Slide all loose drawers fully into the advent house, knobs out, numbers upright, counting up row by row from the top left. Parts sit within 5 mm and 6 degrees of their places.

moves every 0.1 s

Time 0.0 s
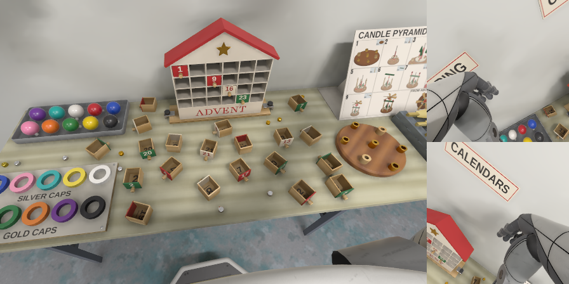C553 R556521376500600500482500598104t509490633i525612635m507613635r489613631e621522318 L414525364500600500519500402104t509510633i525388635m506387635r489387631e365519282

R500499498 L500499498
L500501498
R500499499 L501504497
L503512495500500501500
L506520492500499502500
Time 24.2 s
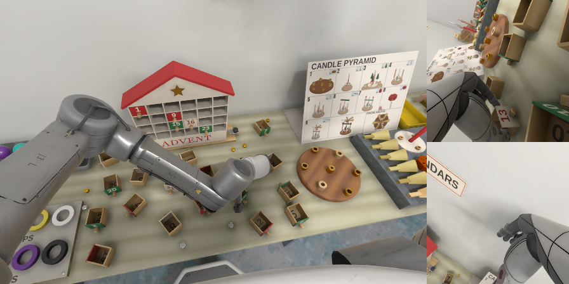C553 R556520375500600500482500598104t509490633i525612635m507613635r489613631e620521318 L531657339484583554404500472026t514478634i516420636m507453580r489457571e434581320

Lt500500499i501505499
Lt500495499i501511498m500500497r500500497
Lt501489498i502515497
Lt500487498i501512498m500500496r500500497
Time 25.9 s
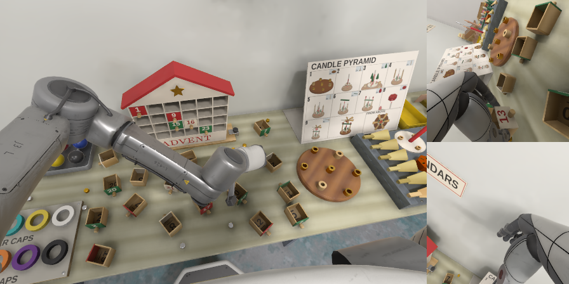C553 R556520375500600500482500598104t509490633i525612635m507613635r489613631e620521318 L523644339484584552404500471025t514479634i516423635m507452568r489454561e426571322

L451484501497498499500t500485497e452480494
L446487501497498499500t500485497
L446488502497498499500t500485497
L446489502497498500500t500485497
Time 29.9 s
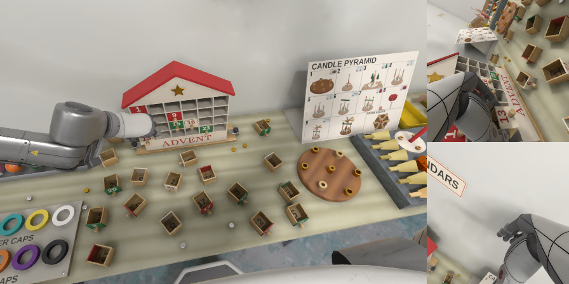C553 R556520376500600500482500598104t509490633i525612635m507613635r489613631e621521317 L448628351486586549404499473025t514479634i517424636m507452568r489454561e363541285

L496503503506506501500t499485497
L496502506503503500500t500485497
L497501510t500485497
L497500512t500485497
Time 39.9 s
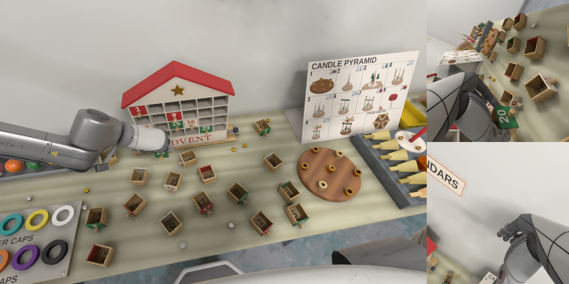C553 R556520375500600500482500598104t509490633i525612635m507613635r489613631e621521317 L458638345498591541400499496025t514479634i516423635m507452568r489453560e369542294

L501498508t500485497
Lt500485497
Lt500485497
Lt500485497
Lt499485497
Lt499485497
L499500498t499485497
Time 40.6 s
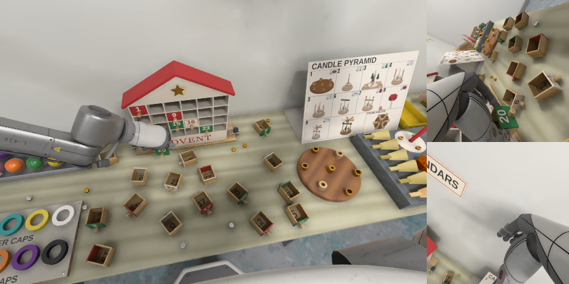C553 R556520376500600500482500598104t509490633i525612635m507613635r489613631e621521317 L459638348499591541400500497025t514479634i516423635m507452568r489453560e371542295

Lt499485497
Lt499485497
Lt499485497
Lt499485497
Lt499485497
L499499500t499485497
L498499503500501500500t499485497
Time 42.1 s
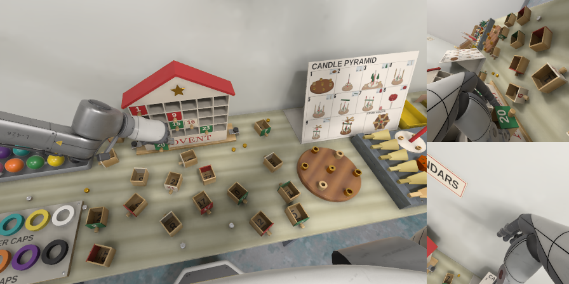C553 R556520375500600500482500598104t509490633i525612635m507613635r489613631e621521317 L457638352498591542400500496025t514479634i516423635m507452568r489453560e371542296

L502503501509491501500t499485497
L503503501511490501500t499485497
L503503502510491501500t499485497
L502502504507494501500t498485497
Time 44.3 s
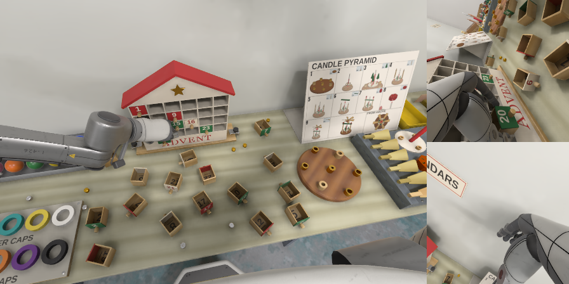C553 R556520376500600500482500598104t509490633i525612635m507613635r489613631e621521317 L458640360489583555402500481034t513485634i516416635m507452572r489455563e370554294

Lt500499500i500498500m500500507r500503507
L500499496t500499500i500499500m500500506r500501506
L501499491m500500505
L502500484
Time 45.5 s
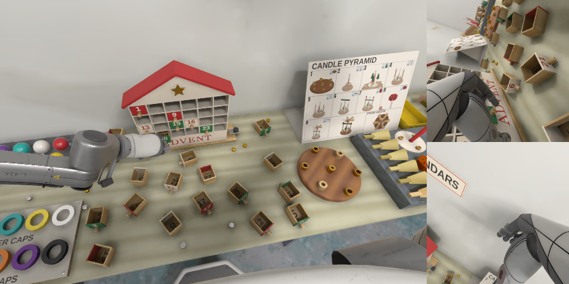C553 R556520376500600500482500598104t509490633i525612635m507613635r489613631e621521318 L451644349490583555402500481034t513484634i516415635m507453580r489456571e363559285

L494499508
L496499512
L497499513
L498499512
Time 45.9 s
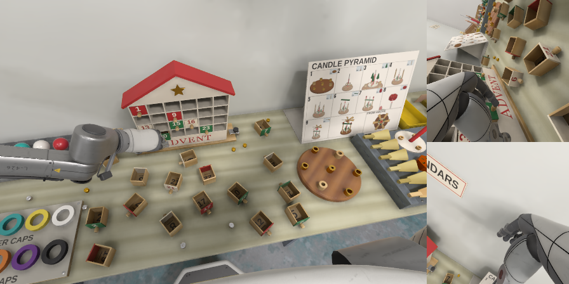C553 R556520376500600500482500598104t509490633i525612635m507613635r489613631e621521318 L449644354489583555402500481034t513484634i516415635m507453580r489456571e364558286

L498499510
L499499507
L499499503
hold
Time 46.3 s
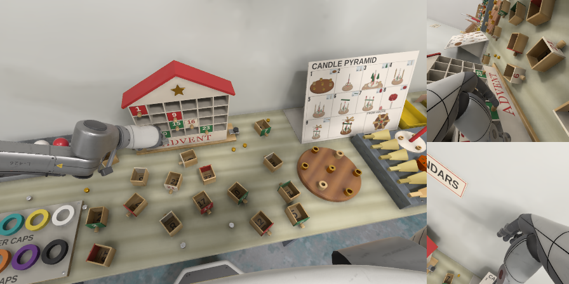C553 R556520376500600500482500598104t509490633i525612635m507613635r489613631e621521318 L449644357490583555402500481033t513484634i516416635m507453580r489456571e365558287

Li500498501
hold
L500499498t500503500i500496501
L501498494i499495500
L503494488500501500500
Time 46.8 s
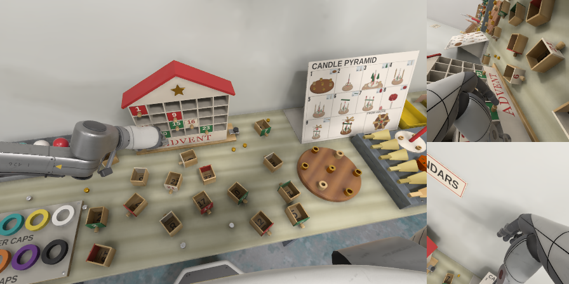C553 R556520376500600500482500598104t509490633i525612635m507613635r489613631e621521317 L449643355490583555402500481038t513486634i516411636m507453580r489456571e364558287

L505488483500502500500i500500499
L509484476500506500500e498484499
L515484466500511500500
L520485459500516500500
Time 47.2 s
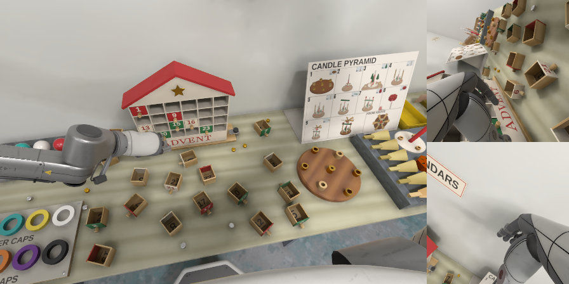C553 R556520375500600500482500598104t509490633i525612635m507613635r489613631e621522317 L453638347494583556401500489038t512487634i516412635m507453580r489456571e363553285

L522486454500518500500
L521487456500518500500
L518489462499516500500
L515495470499513500500
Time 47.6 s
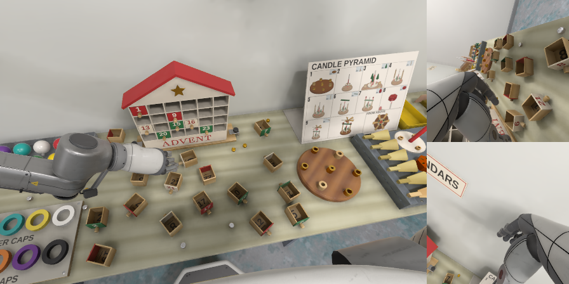C553 R556520376500600500482500598104t509490633i525612635m507613635r489613631e621522318 L463633328509583556401500516038t512487634i516412635m507453580r489456571e362548285

L511504478500509500500
L507512486500506500500
L503516492
L501513496
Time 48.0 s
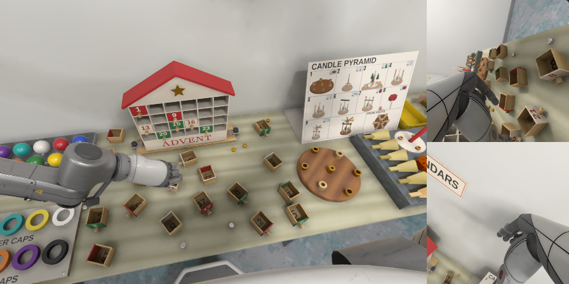C553 R556520376500600500482500598104t509490633i525612635m507613635r489613631e621522318 L466637323512583555403500523038t512487634i516412635m507453580r489456571e363551286

hold
L500501499
hold
hold
L499506499
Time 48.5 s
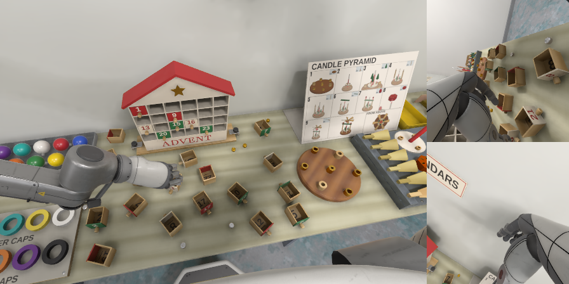C553 R556520376500600500482500598104t509490633i525612635m507613635r489613631e621522318 L466639323512583555403500522038t512487634i516412635m507453580r489456571e363553285

L499513499500501500500
L500523499
L500529499i500502500
L499530498t501496500i500505500
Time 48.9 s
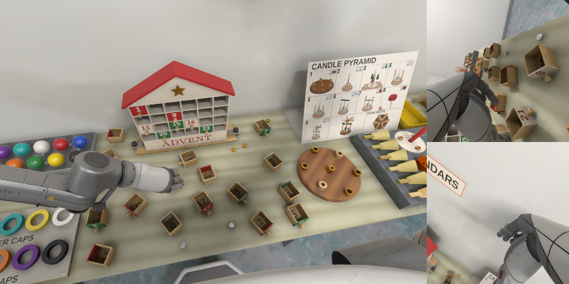C553 R556520376500600500482500598104t509490633i525612635m507613635r489613631e621522318 L466648323513583555403500523038t512487634i516412635m507453580r489456571e363561285

L499527499t501493500i500509500
L500521499t502491500i500510500
L500516499500500500500t501492500i500510500
Lt501493500i500504500
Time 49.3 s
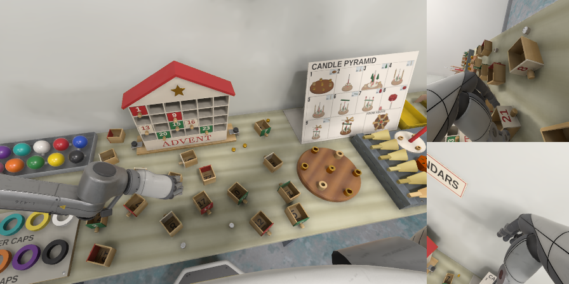C553 R556520376500600500482500598104t509490633i525612635m507613635r489613631e621522318 L466657323513583554403500523026t514480634i516422635m507453580r489456571e364570283

L500502499t499501500i500502500
Lt500495499i501507499m500500497r500500497
Lt500490498i502513497
Lt500488498m500500496r500500497
Lt501485497i502515497m500500497r500500497
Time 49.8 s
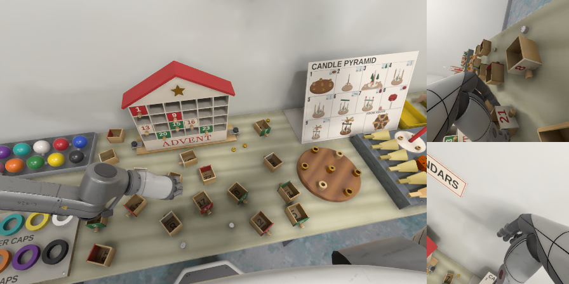C553 R556520376500600500482500598104t509490633i525612635m507613635r489613631e621522318 L466658323513583554403500523025t514480634i517424635m507453577r489456568e364571283

Lt501485497m500500497r500500497
Lt501485497i501514497m500500497r500500497
Lt501485497m500500497r500499497
Lt501485498m500500497r500499497
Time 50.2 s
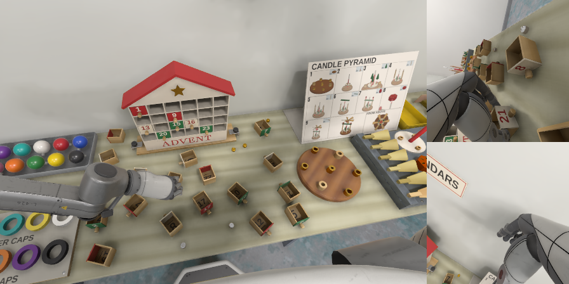C553 R556520376500600500482500598104t509490633i525612635m507613635r489613631e621522318 L466658323513583554403500523025t514479634i516424635m507453573r489456565e364570283

L499498499t501486498m500500497r500499497
L499493499t501485498m500500497r500499497
L500485499t501485497m500500497
L501476500499499500500t501485497m500499498r500499498
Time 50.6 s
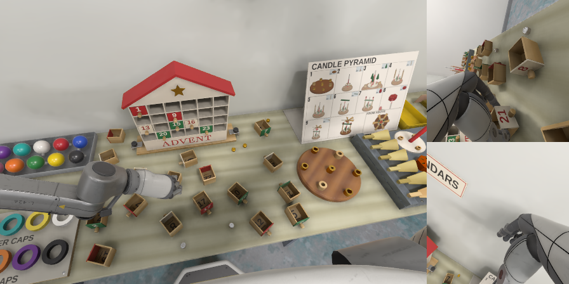C553 R556520376500600500482500598104t509490633i525612635m507613635r489613631e621522318 L466655323513583554403500523025t514479634i516424635m507453569r489455561e364568283

L502471503499498500500t501485497m500499498r500499499
L503473506499495500500t501485497e504474512
L504479509498493500500t501485497e507480513
L506486514497490500500t501486497
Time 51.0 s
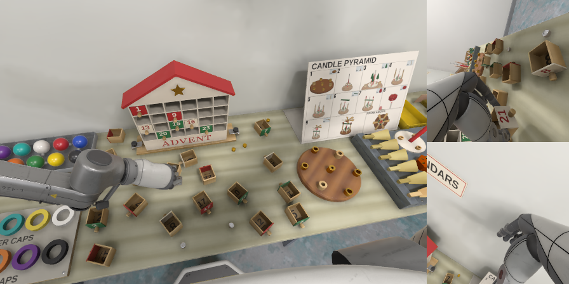C553 R556520376500600500482500598104t509490633i525612635m507613635r489613631e621521318 L467645326510584553401500517025t514479634i516424635m507452568r489454560e365558288

L509490520496487500500t501486497
L512491527496484500500t501485497
L514490533496483500500t501485498
L514489534495482500500t501485498
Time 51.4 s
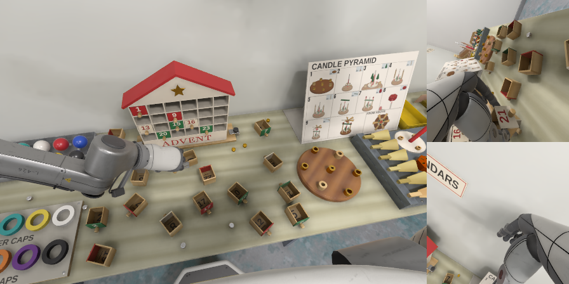C553 R556520376500600500482500598104t509490633i525612635m507613635r489613631e621521318 L471641336499587549400501496025t514479634i516424635m507452567r489454560e372555296

L513489532495482500500t501485498
L510492523496483499500t501485497
L506495514497485499500t501485497e515498513
L502497508498487499500t501485497
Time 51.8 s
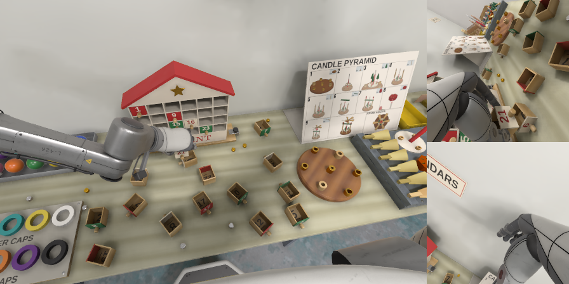C553 R556520375500600500482500598104t509490633i525612635m507613635r489613631e621521317 L474638346489591541404500473025t514479634i516424635m507452567r489454560e379552303

L500498506498490499500t501486497
L498499507498493499500t501486497
L497499509t501485497
L498499506500498500500t501485497
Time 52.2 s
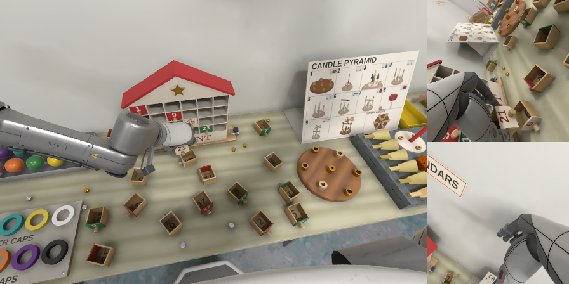C553 R556520375500600500482500598104t509490633i525612635m507613635r489613631e621521317 L474638350485592537407500463025t514479634i516424635m507452567r489454560e381552305

Lt501485497
L500499499501500500500t500485497
Lt500486498
Lt500486498
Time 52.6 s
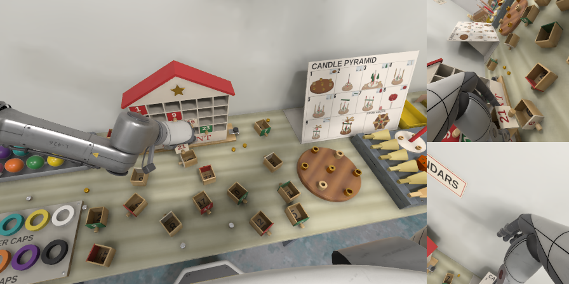C553 R556520375500600500482500598104t509490633i525612635m507613635r489613631e621521317 L474638351485592537407500462025t514479634i516424635m507452567r489454560e381552305

L499499499t500485497
L499499501t500485497
L498499505t500485497
L498499508t500485497
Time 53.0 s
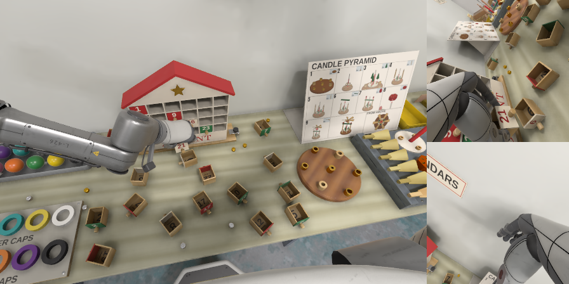C553 R556520376500600500482500598104t509490633i525612635m507613635r489613631e621521317 L474638352485592537408500462025t514479634i516424635m507452567r489454560e381552305

L498499509t500485497
L498498507t500485497
L499498505t500486497
L499497503t500486497
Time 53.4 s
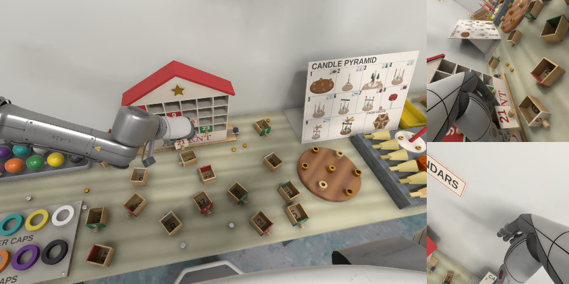C553 R556520375500600500482500598104t509490633i525612635m507613635r489613631e621521317 L473638355485592537407500462025t514479634i516424635m507452567r489454560e382551306

L500497501501502501500t500485497
L498499499504505502500t500485498
L497502499508508502500t500485498
L495504499510509502500t500485498
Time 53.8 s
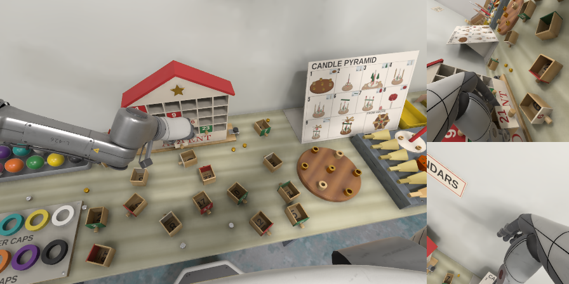C553 R556520375500600500482500598104t509490633i525612635m507613635r489613631e621521317 L473638356486588545405501470026t514479634i516424635m507452567r489454560e381552305

L494503500510510502500t500485497
L494503502507508502500t500485497
L495503504504505501500t500485497
L497502508502502500500t500485497
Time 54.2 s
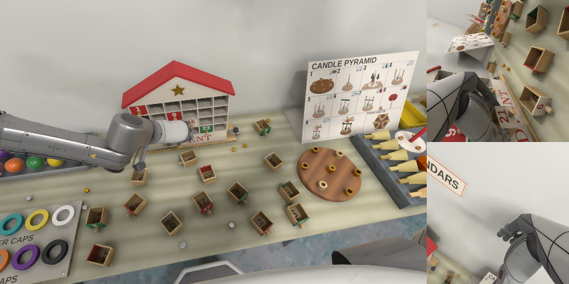C553 R556520376500600500482500598104t509490633i525612635m507613635r489613631e621521317 L471639358489584554402501479025t514479634i516424635m507452567r489454560e378556302

L498500510t500485497
L498500510t500485497
L498499508t500485497
L498499504t500485497
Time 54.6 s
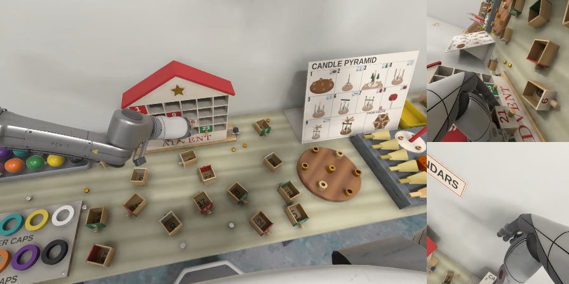C553 R556520375500600500482500598104t509490633i525612635m507613635r489613631e621521317 L470639362489583554402501479025t514479634i516424635m507452567r489454560e379556303

Lt500485497
L499499499t500485497
Lt500485497
Lt500489498i502511498
Lt500496500i501504500
Lt500501500i500499500
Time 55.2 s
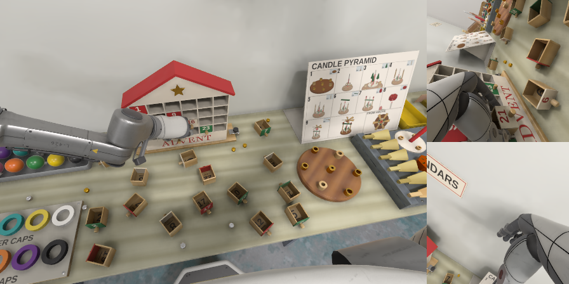C553 R556520375500600500482500598104t509490633i525612635m507613635r489613631e621521317 L470639362489583554402501479026t514479634i517423635m507452567r489454560e379556303

hold
Lt500501500
Li500499500
Lt500503500i500497500
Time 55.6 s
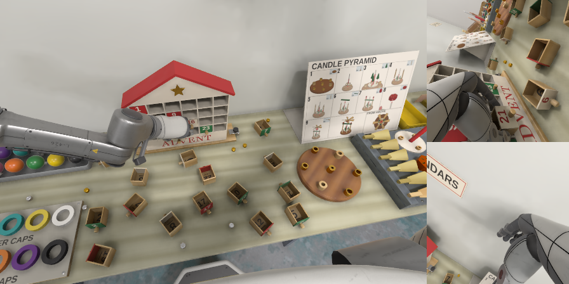C553 R556520375500600500482500598104t509490633i525612635m507613635r489613631e621521317 L470639362489583554402501479029t513481634i516422635m507452567r489454560e379556303

Lt500504500i500495500
Li500497500
Lt500501500
L500499498i500499500m500500501r500501501
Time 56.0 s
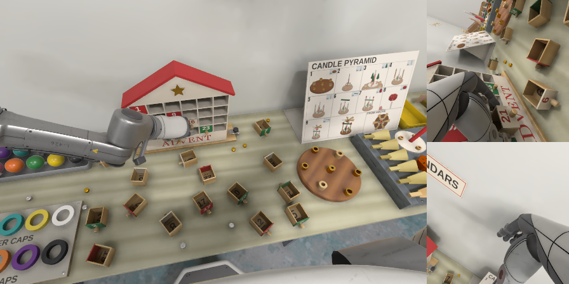C553 R556520375500600500482500598104t509490633i525612635m507613635r489613631e621521317 L470639362489583554402501479034t513485634i516418635m507452567r489454560e379556303

L500499493i500497500m500501506r500502505
L501499487r500502507
L503501480m500500506r500501506e499501499
L505503476m499500506r500501506e500505499
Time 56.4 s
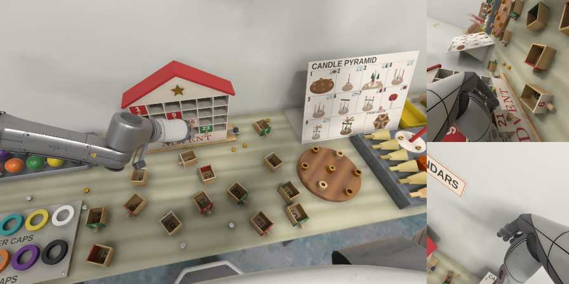C553 R556520375500600500482500598104t509490633i525612635m507613635r489613631e621521317 L471640358489583554402501479034t513484634i516415635m507453574r489456566e378557302

L508507480m499500506
L511510486r500500503
L515511495
L517511500m500500501r500500501
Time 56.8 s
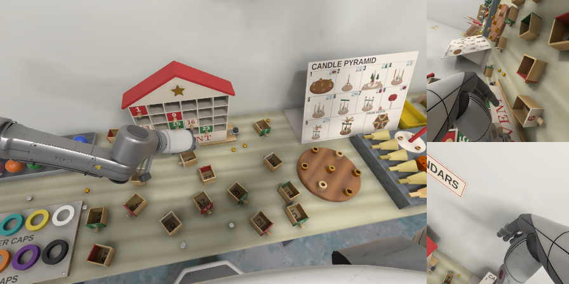C553 R556520376500600500482500598104t509490633i525612635m507613635r489613631e621522318 L475644352489583554402501479035t513484634i516415635m506453579r489456571e380562303

L514507504
L509502505
L503498507501500500500
L500497507
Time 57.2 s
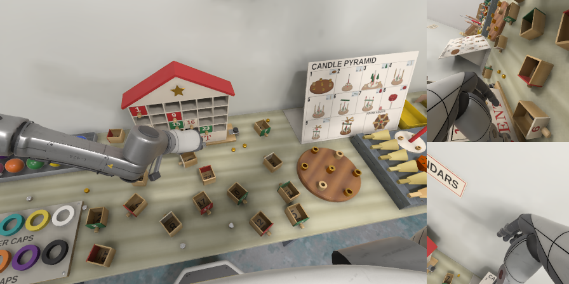C553 R556520375500600500482500598104t509490633i525612635m507613635r489613631e621522317 L480646355489583554402501479034t513484634i516415635m506453580r489457571e384564306

L498496507502500500500
L498497507503500501500
L497498507504500501500
L498499508505500501500
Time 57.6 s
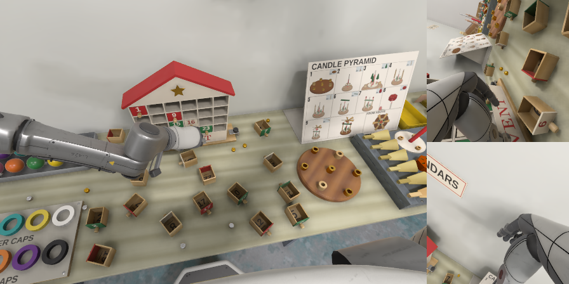C553 R556520375500600500482500598104t509490633i525612635m507613635r489613631e621522317 L479645358488581557402500479035t513484634i516415635m506453580r489457571e385564306

L497499508504500501500
L498500508503500501500
L498500505502500500500
hold
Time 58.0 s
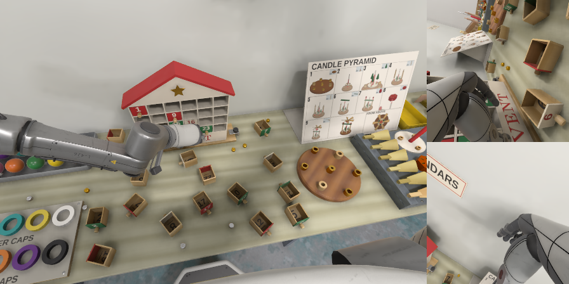C553 R556520375500600500482500598104t509490633i525612635m507613635r489613631e621522317 L479645362487579561402500479036t513485634i516415635m506453580r489457571e385566306

Lt500498500
hold
L500499498t500501500i500497500
L500498495
L500496490
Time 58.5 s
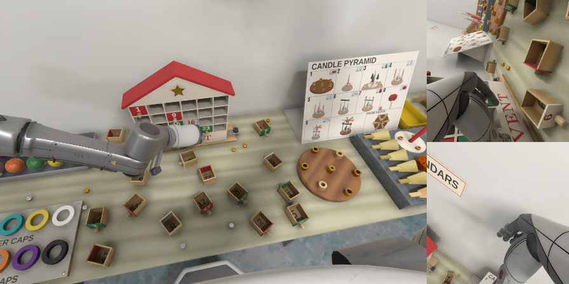C553 R556520376500600500482500598104t509490633i525612635m507613635r489613631e621522317 L479645361487578561402501479037t513486634i516413635m506453580r489457571e385566305

L494492486500504500500
L485488483500508500500e481483489
L470487478499514500500
L458489475499519500500
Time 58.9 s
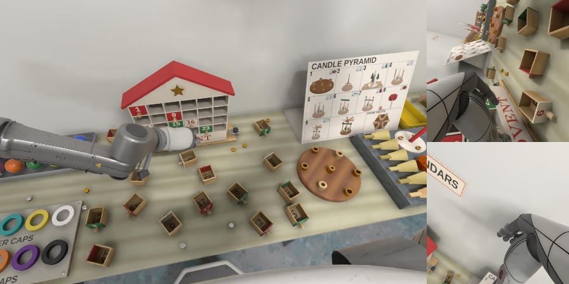C553 R556520375500600500482500598104t509490633i525612635m507613635r489613631e621521317 L473641355494578562401500489038t513486634i516412635m506453580r489457571e377560300

L448490478499523500500
L442492483498526500500
L439493492497527500500
L438493500497527501500
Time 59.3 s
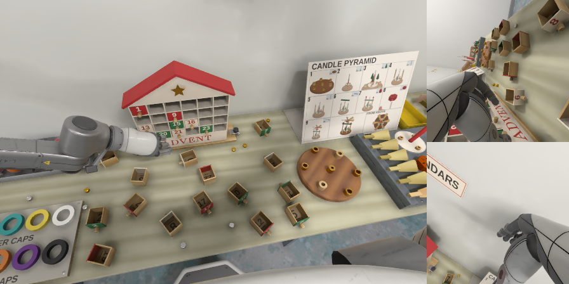C553 R556520376500600500482500598104t509490633i525612635m507613635r489613631e621522318 L452637348515579559403500524038t513486634i516412635m506453580r489457571e361552283

L438493506498526501500
L438493509498526501500
L438493508498526501500
L439492506498526502500
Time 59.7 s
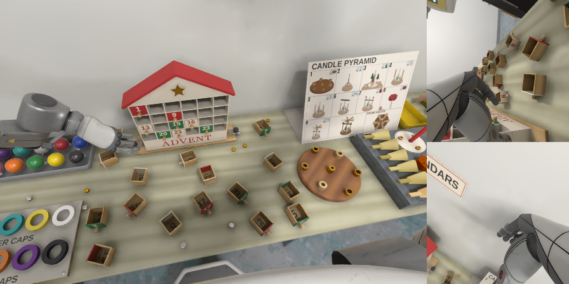C553 R556520376500600500482500598104t509490633i525612635m507613635r489613631e621521317 L428635350534581548418500558038t513486634i516412635m506453580r489457571e358547278

L440492502498526502500
L445494499498524502500
L454501498499520502500
L466508498499516502500
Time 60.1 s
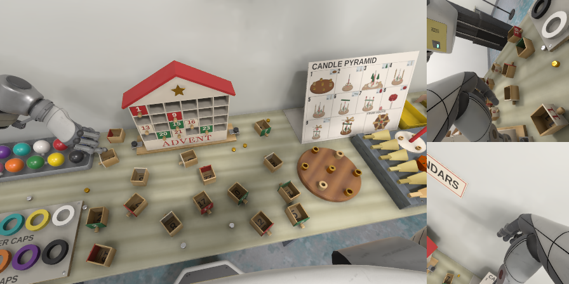C553 R556520375500600500482500598104t509490633i525612635m507613635r489613631e621521317 L407633350547582534441500581038t513486634i516412635m506453580r489457571e361548282

L479514498499510501500
L490515499499505501500
L497510499
hold
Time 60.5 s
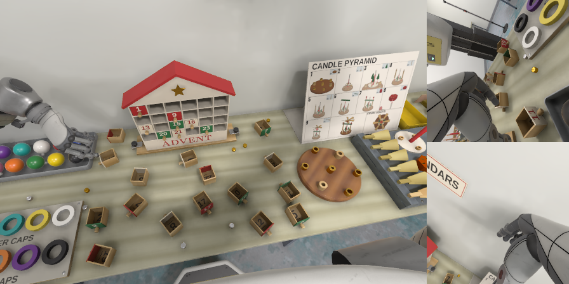C553 R556520375500600500482500598104t509490633i525612635m507613635r489613631e622521317 L401639349549583528450501586038t513486634i516412635m506453580r489457571e363552286

hold
hold
hold
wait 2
L501499499
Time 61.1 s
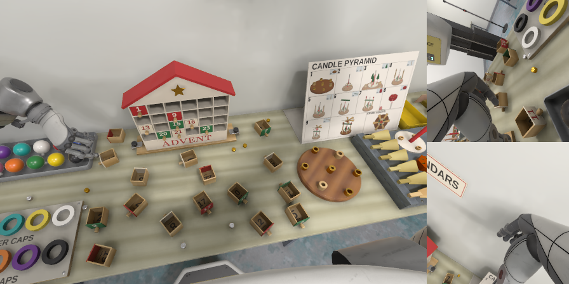C553 R556520375500600500482500598104t509490633i525612635m507613635r489613631e621521317 L401639349549583528449500586038t513486634i516412635m506453580r489457571e363552286

hold
L501499499
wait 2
L500505499
L500513499
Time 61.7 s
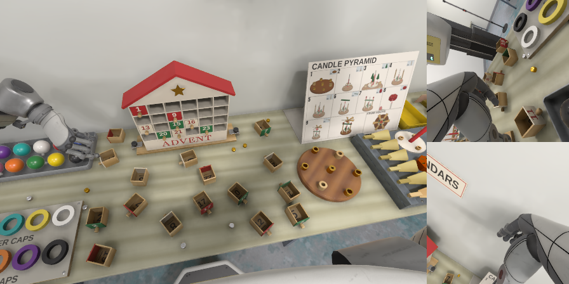C553 R556520375500600500482500598104t509490633i525612635m507613635r489613631e621521317 L401640349549583528450500586038t513486634i516412635m506453580r489457571e363553286

L500523499e508516509
L500530499501501500500t500499500i500502500
L500531500t501496500i500505500
L500528499t501492500i500508500
